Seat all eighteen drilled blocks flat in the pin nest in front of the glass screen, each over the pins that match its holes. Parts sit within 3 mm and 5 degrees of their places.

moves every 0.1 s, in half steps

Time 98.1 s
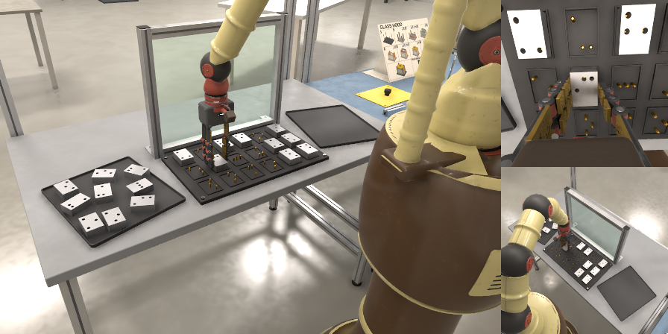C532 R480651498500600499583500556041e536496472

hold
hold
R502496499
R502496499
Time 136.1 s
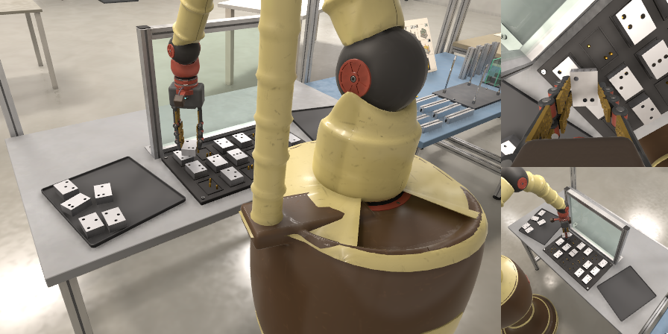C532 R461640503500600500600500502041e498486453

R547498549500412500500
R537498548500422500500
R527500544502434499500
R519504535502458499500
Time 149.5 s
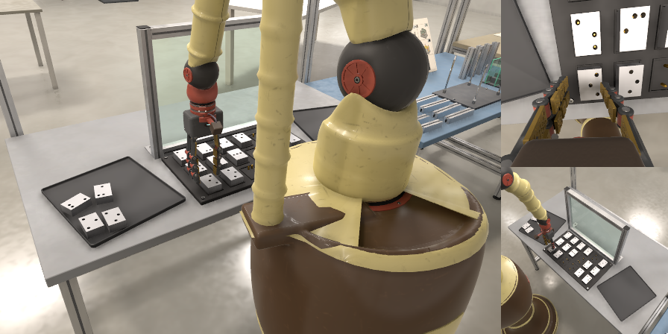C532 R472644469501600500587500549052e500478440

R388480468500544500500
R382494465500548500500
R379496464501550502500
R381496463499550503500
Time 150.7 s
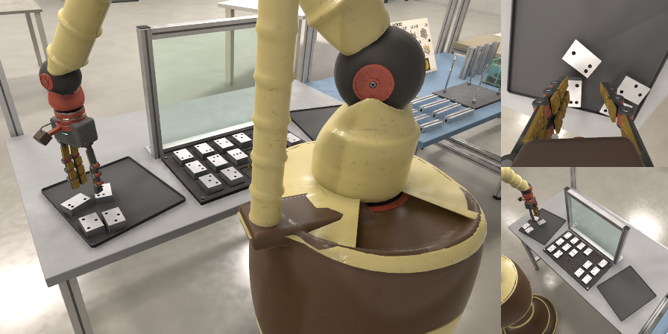C532 R399642448501600500588499453052e465495421

R454516486
R480516494
hold
R502498499
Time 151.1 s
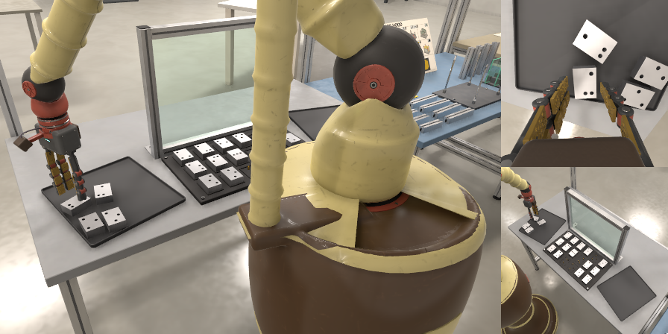C532 R392646446500600500585500447052e461500420

hold
hold
hold
R503506498
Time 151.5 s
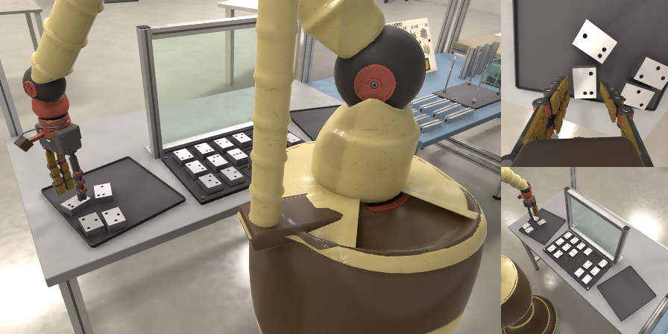C532 R392646446500600500585500448052e461500420

R503516498
R505524497
R503524498500500500479
R502518499
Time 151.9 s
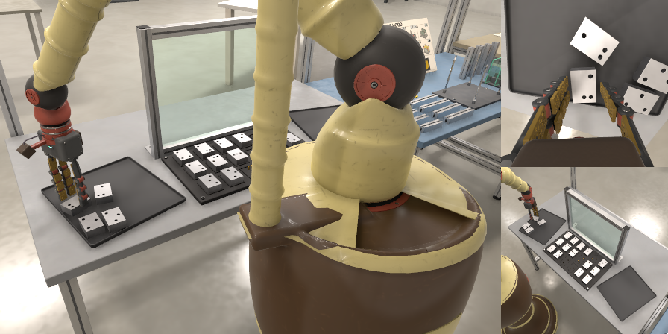C532 R393650446500600500585500448052e460504421

R502512499
R502506499
R503502498
hold
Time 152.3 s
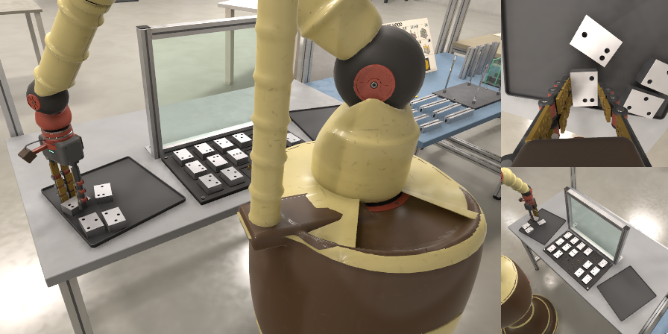C532 R392653446500600500585500448041e459505421

hold
hold
hold
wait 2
R503494498
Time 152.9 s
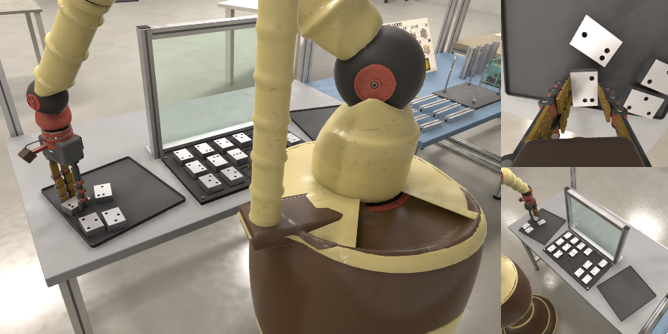C532 R392653446500600500585500448041e459505421

R503488498
R502476499
R502462499
R502458499
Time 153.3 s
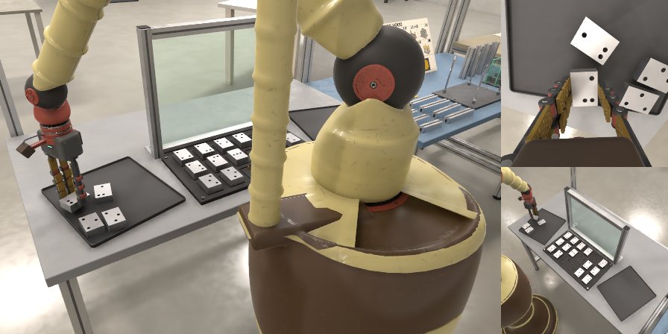C532 R393648446500600500585500448041e460503420

R502460499
R502474499
hold
R504496500
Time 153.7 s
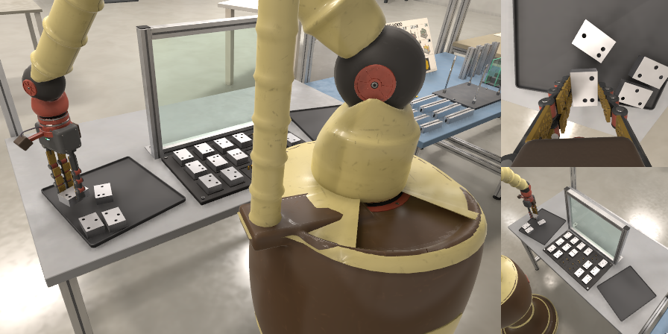C532 R393645446500600500585500448041e461500420

hold
hold
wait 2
R502494496
hold
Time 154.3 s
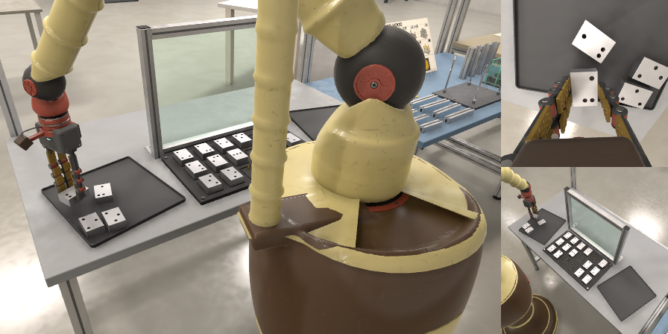C532 R393645446500600500585500448041e462499420

hold
hold
R517480508500494500500
R536468520500488500500
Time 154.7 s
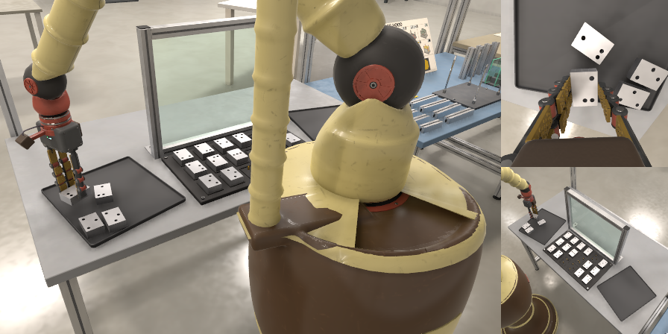C532 R394643447500600500587500450041e462498420

R563466537501480502500
R589478549500476500500
R605490560499472498500
R612494567499470498500
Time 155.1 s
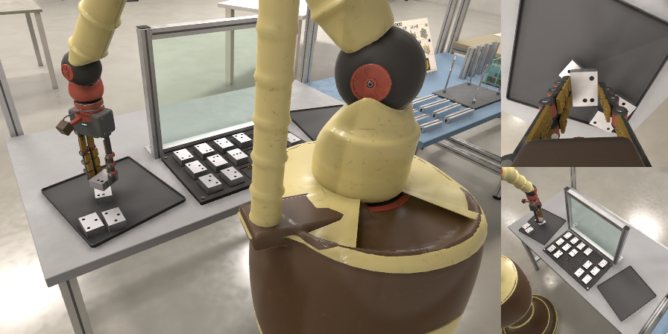C532 R412640458499600500594500466041e471490426

R615498568499468498500
R615496568501466497500
R616496567501466497500
R615494568502468499500
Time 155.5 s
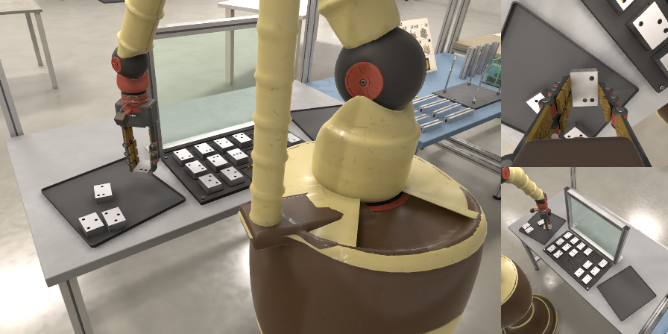C532 R435640472500600499599500489041e483485435

R615496568502468499500
R616496567501468497500
R616496570501466497500
R616496570501468497500
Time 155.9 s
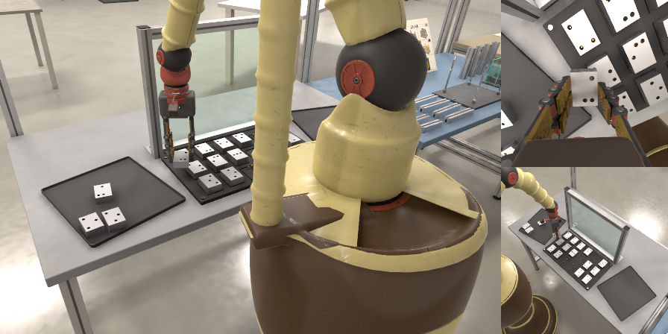C532 R458640486500600499599500512041e495482444

R616496567501468497500
R616496567502468499500
R616496570502466499500
R616496570501466497500
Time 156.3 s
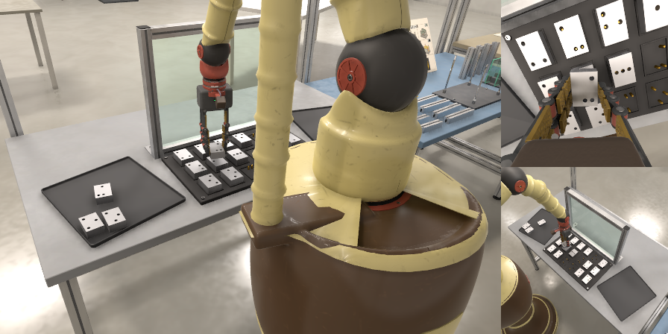C532 R481640500500600499594500535041e508481453

R616496570501468497500
R613496569501470497500
R603498561502474499500
R588500551502478499500
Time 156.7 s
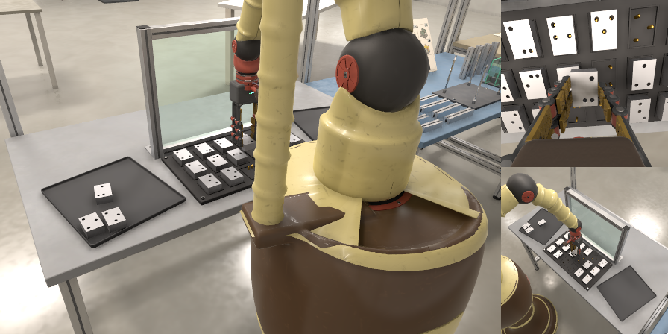C532 R503640514500600499585500553041e521482461

R563506537
R538510524501496497500
R518508510
hold
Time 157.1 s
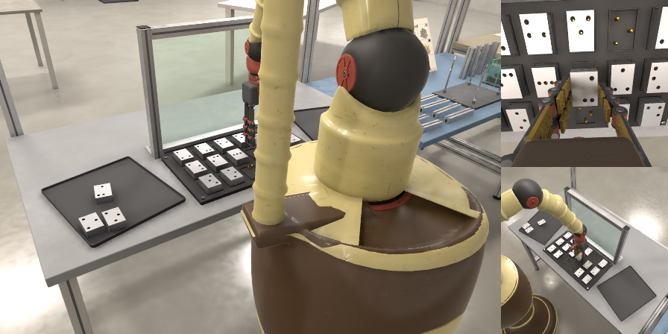C532 R510642518501600499583499556041e526484465

hold
hold
hold
hold
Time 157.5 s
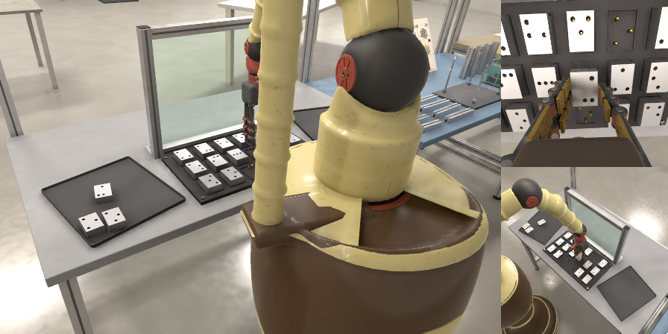C532 R510642518502600499583499556041e526484465

R500496500
hold
R500496500
hold
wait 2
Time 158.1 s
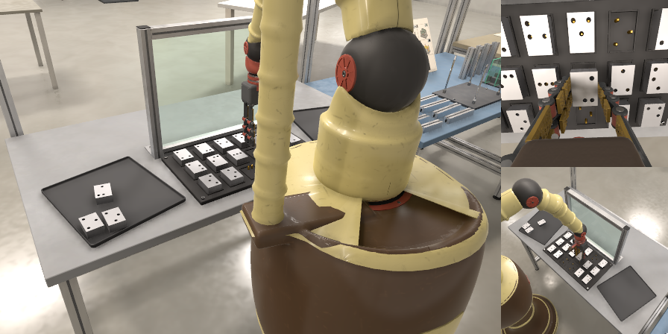C532 R510642519502600499583499556041e526485465

R502504496502500503500
R502514496
R504520495
R503520501501498502500
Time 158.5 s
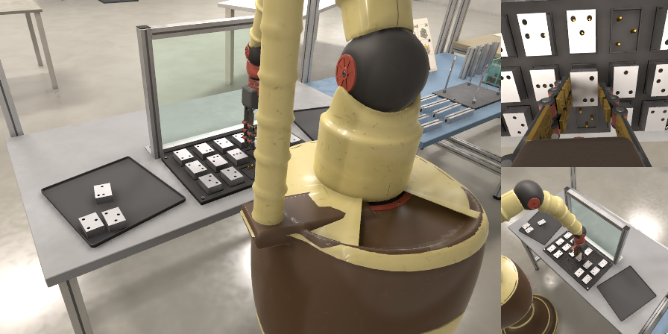C532 R510646518500600500583500556041e526486466

R502520499
R503520498
R502516499
R502514499
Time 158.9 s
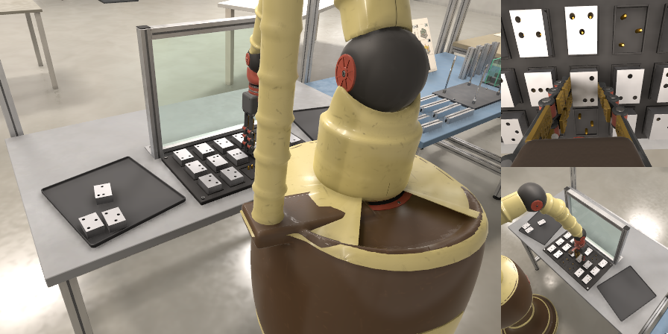C532 R510650518500600500583500556041e526490468

hold
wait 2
R503500498500500500514
R503500498500500500511
hold
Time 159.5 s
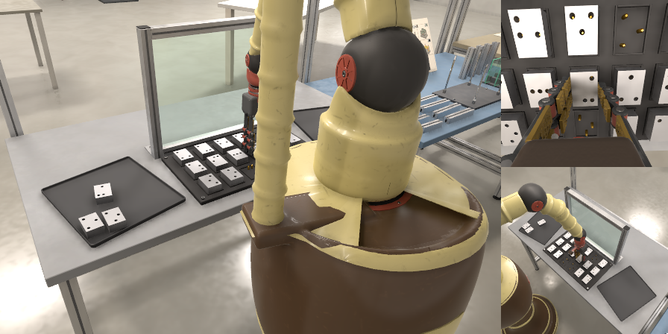C532 R510651518500600500583500556041e525491468

hold
hold
R502496499
R501484497
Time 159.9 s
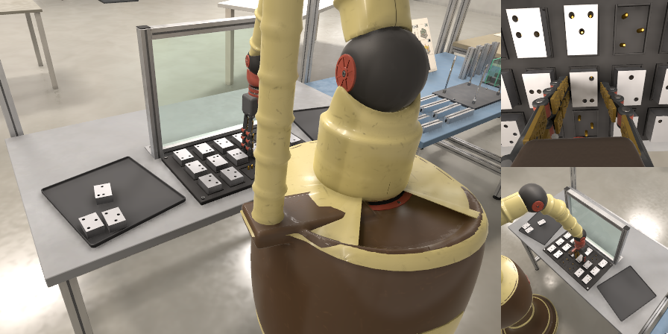C532 R510651518500600500583500556052e525491468

R498460497
R478446488500480500500
R445450468500450500500
R413470446500424500500
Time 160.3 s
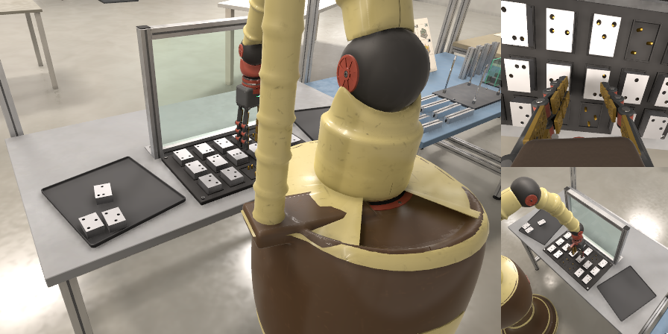C532 R503642514500600501568500573052e523484463

R393484437500410500500
R385494432500404500500
R385496435498402501500
R386498434498402501500
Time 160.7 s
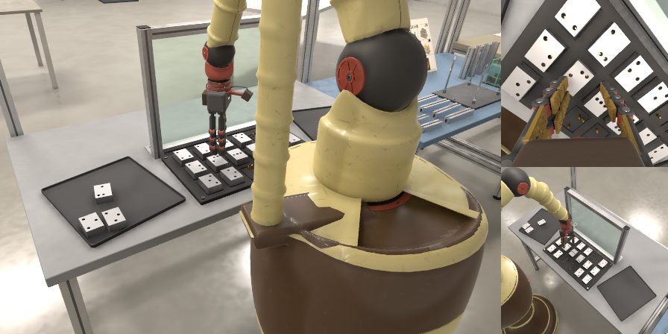C532 R479641501500600500507500600052e510482455

R386498434498402501500
R385496432498404501500
R385496432499404503500
R385496432499404503500
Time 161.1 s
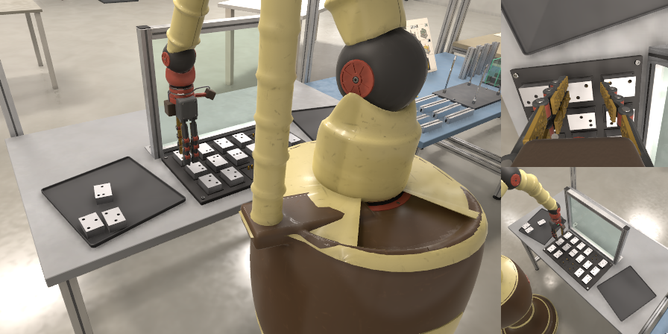C532 R455641487501600501442500582052e496483447

R385498432499402503500
R385496432498402501500
R385496432498402501500
R385496435498404501500
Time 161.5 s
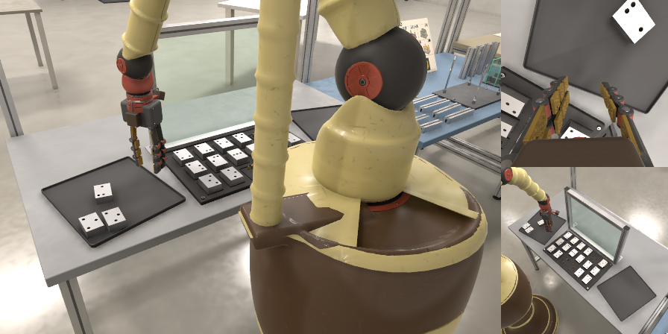C532 R431641473501600501403501526052e483487437

R385498435499404503500
R393500437499410503500
R406504443499424503500
R429510457498448501500
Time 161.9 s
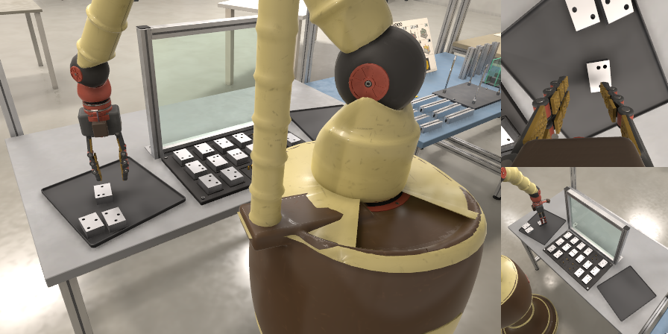C532 R412642462501600501404501472052e472492429

R455516473498474501500
R480516487
R495508496
hold
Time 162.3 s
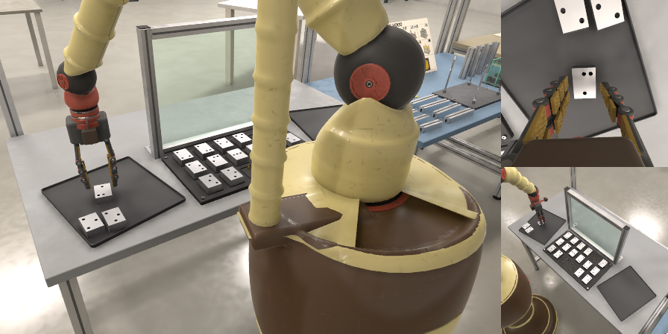C532 R406646458501600500408501461052e467496427

hold
hold
R501504497
R499514498
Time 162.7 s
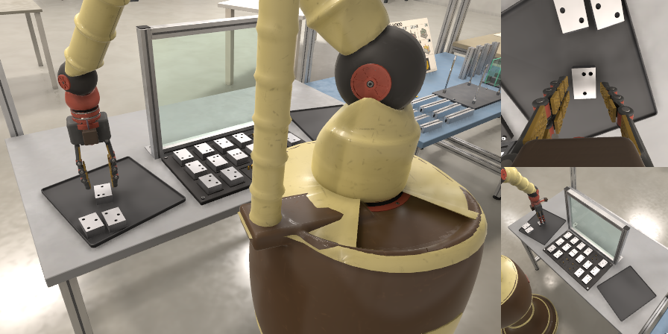C532 R406646458500600500408500462052e467497428

R502522499
R503522501501498502479
R503518498
R503512498
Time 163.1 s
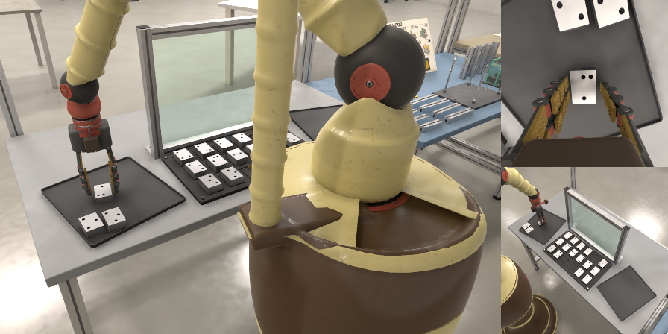C532 R405651458500600500408500461050e466500428

R503508498
hold
R502500499
hold
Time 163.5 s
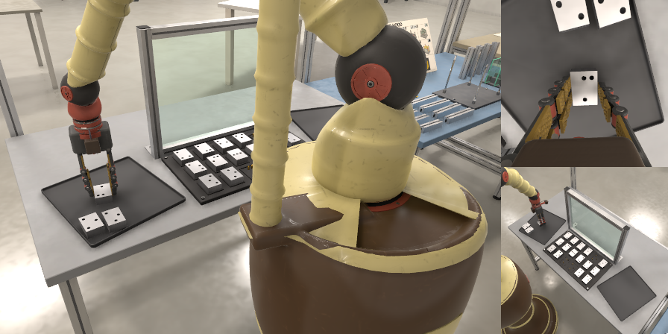C532 R405652458500600501408500461041e466501428

hold
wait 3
R502496499
R502490499
R502476499
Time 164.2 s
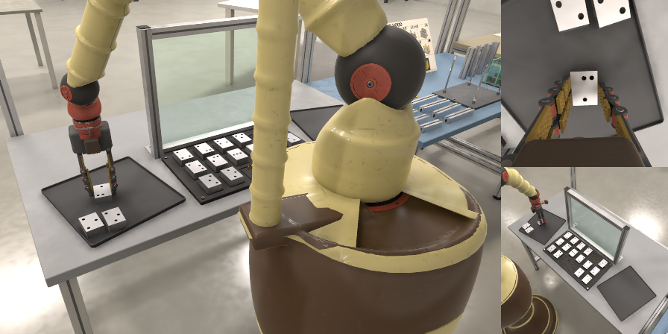C532 R405652458500600500408500461041e466501428

R503464498
R503456498
R505460497
R502472499
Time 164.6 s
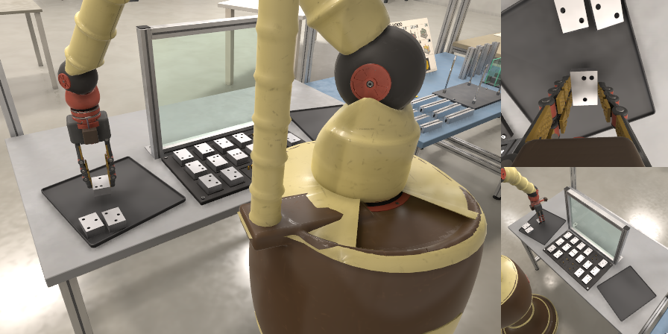C532 R406644458499600501408500461041e468496427

hold
hold
hold
R515480502500518500500
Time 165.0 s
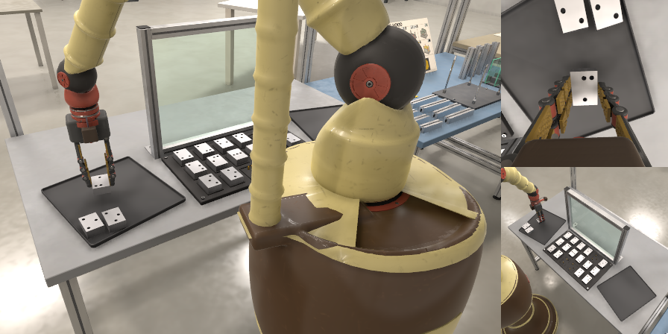C532 R405644458500600500408500461041e468495427

R533468508500536500500
R560466517500556500500
R583478524500570500500
R601490530500582500500
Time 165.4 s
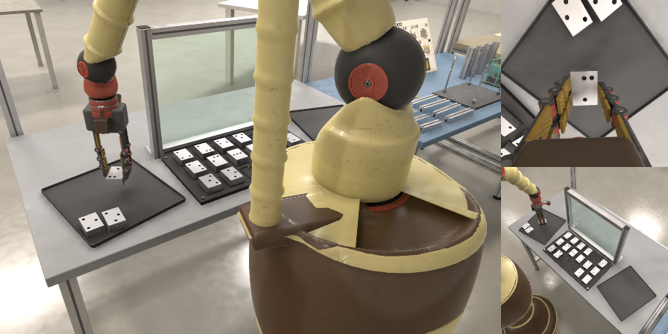C532 R418639462499600501400499503041e475488429

R606494531500588500500
R609496532499592498500
R609496532499594498500
R612496532499592498500
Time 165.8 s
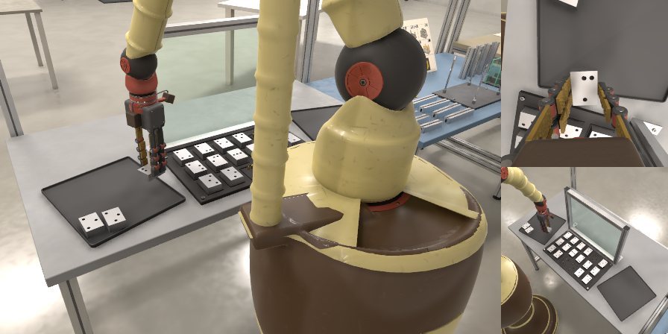C532 R440639469499600500423500563041e485483434

R612496532501592497500
R610496533501592497500
R610496533501592497500
R610498533499592498500
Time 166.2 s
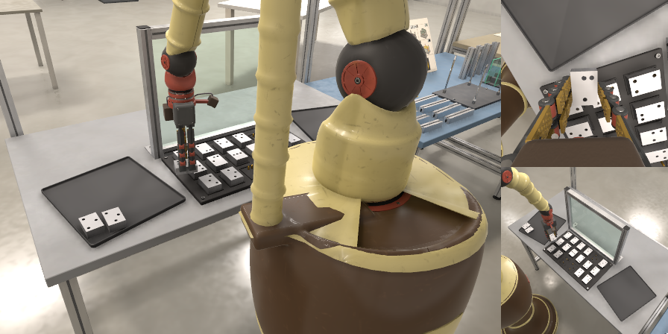C532 R462639477500600500477500597041e496479440

R612496532499592498500
R610496533501592497500
R610496531501592497500
R609496532501592497500
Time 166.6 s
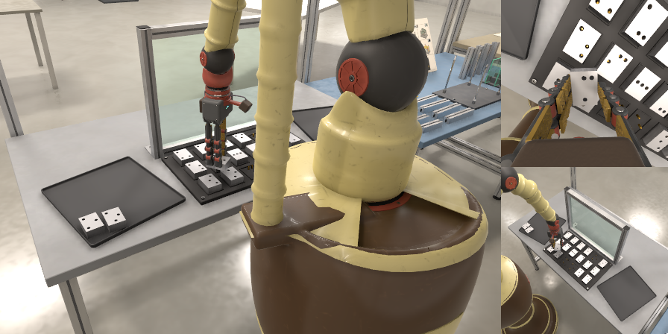C532 R484640484500600499541501591041e509476446

R607496533500590500500
R601500530499580498500
R586502525501564497500
R560506517501538497500
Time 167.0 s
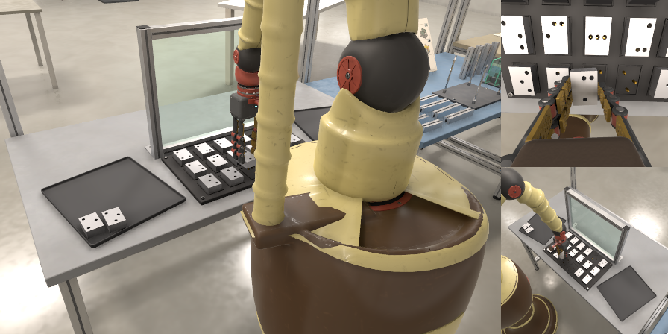C532 R503640490499600499581501558041e521475451

R537510510
R519508505
hold
hold
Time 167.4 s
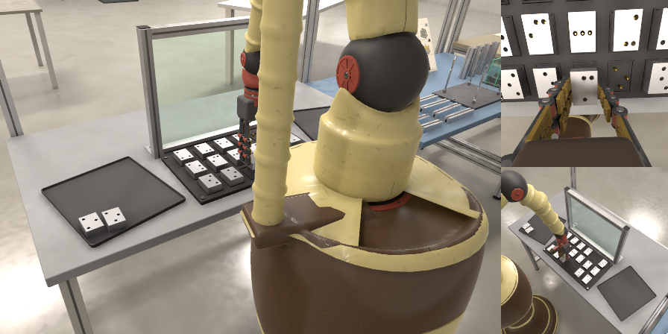C532 R507642491500600499583501556041e523477453

hold
R502502499
R502510499502500499500
R502518499
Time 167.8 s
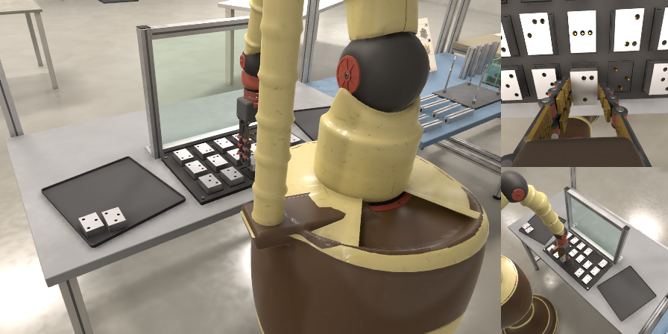C532 R507644491500600499583500556041e522478454

R502520499
R502520499
R503518498
R503516498
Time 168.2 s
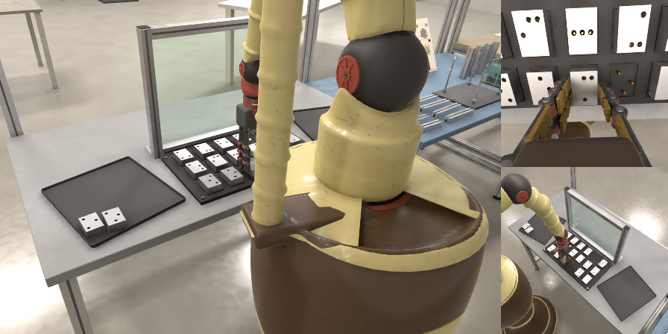C532 R507649491501600499583500556041e521481456

R503514498
R502506499
R502500499
hold
hold
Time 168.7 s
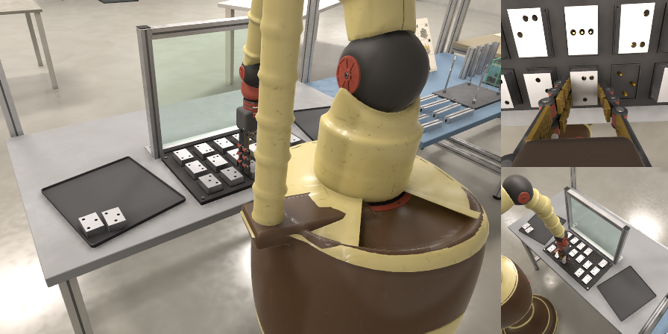C532 R506650491500600499583500556041e521483457

R502500499500500500514
R502500499500500500511
hold
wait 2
R503498498
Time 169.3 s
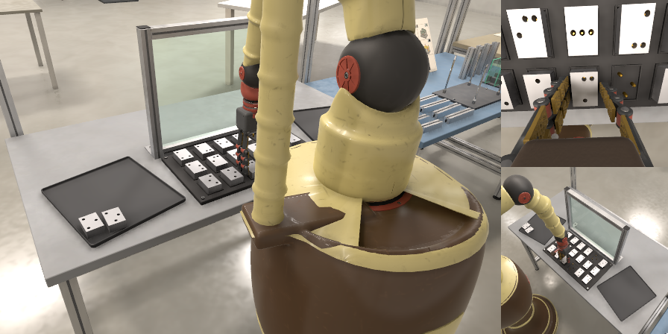C532 R506651491501600499583500556051e521484457

hold
hold
R501484497
R500462496
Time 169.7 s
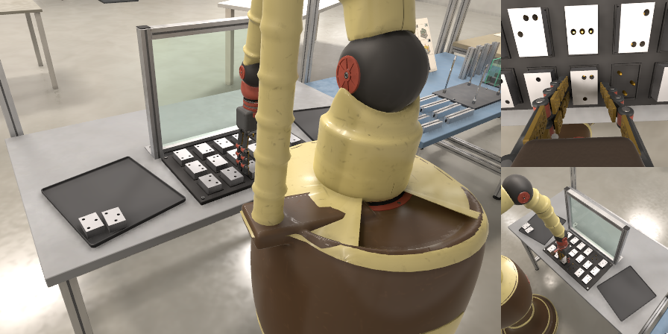C532 R506649491501600499583500556052e521483457

R480450487500490500500
R449454463500470500500
R419470442500454500518
R400484433500446500500
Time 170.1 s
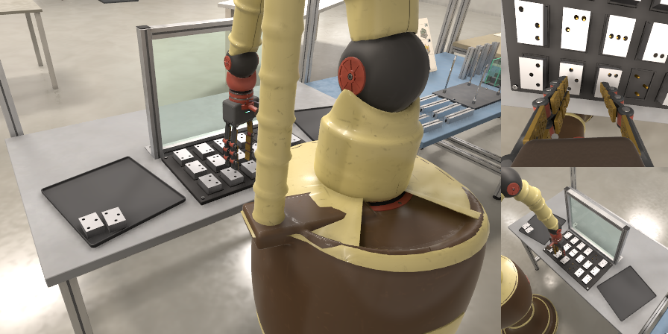C532 R495641483501600500568499573052e516476449

R392494428498442501500
R391498426499442503500
R394498427499442503500
R396498426499442503500
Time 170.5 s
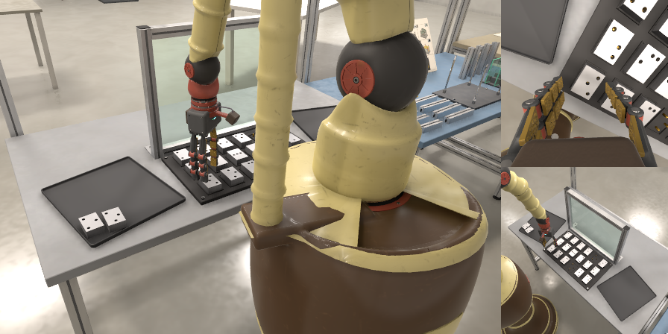C532 R472641468501600501533499594070e502476439

R393496425499440503500
R392498423497442502500
R391496426497442502500
R393498425498442501500
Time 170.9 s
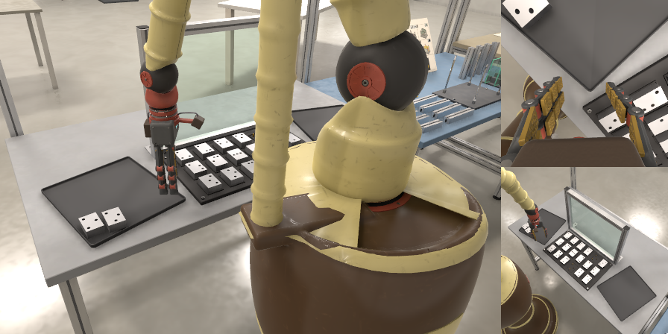C532 R453641454501600500498500600070e490478428

R391496426499442503500
R393498425498442504500
R400500430498446504500
R410504438499452503500
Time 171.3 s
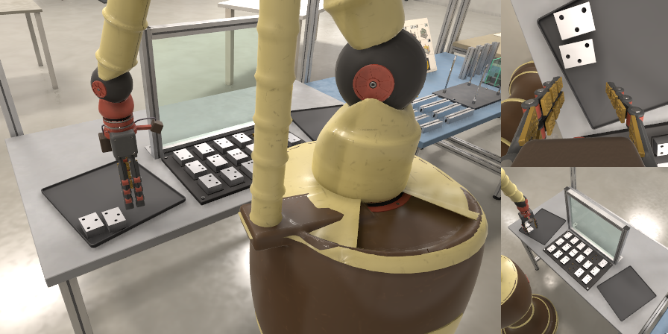C532 R429642438500600501455499589070e479481418

R433512452498466501500
R457518468
R479516485497496502500
hold
